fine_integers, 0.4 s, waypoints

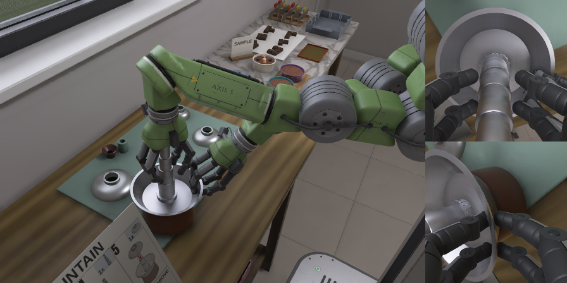R 449 331 103, 43 47 -77, -52 -57 -64, 0, tips 18 -10 146, 18 5 145, -18 4 145, -18 -11 145. L 499 387 174, 0 0 -100, -39 -92 0, 36, tips 18 26 146, 18 -26 146, -18 -26 146, -18 26 146. Base. Camera 106 842 765, 40 -65 -64, -83 -55 5
44948,33129,10301,-23110,8910,-3186,0,1846,-1025,14553,1842,485,14490,-1842,432,14492,-1842,-1065,14520,49913,38682,17398,30761,-6257,-39,3582,1836,2611,14625,1842,-2572,14625,-1842,-2594,14643,-1842,2621,14611,0,0,0

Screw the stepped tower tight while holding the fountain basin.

44880,33001,9783,-23180,8949,-3159,0,1893,270,13951,1742,-927,13784,-1942,-874,13881,-1842,719,13657,49971,38689,17439,30821,-6276,37,3307,1836,2411,14625,1842,-2372,14625,-1842,-2394,14643,-1842,2421,14611,12,14,2
